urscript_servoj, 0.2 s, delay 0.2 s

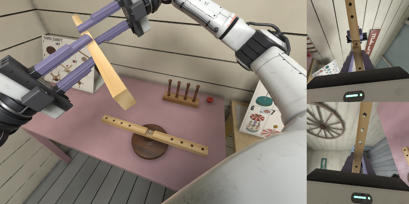R joints 89 43 -65 75 -40 72 -146, 541 -73 1256, 0 94 -35, 0 -35 -94, 32. L joints 47 35 -49 114 141 -16 21, 459 -65 1254, 21 -92 33, 0 34 94, 32. Torso joints 404. Base. Head -30 45. Camera 141 -40 1375, 61 -35 -71, -50 -87 0
servoj([1.5480, 0.7432, -1.1291, 1.3067, -0.7009, 1.2636, -2.5456]) # right
rq_move(192) # right
servoj([0.8189, 0.6075, -0.8532, 1.9841, 2.4654, -0.2876, 0.3636]) # left
rq_move(192) # left
set_torso([0.404])
set_base([0.000, 0.000, 0.0000])
set_head([-0.5191, 0.7857])

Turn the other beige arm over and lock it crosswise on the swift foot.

rq_move(255) # right
rq_move(148) # left
set_base([0.000, 0.000, -0.0005])
set_head([-0.5169, 0.7855])
